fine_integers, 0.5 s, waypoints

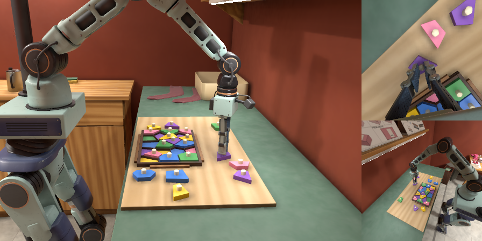R 592 -42 50, 0 0 -100, -42 -91 0, 14. Base. Camera 386 -1007 477, 6 94 -32, 100 -6 2
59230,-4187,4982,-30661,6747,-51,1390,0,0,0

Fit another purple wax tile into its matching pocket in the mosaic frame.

57849,-2998,8939,-30828,5945,-62,895,1,2,2
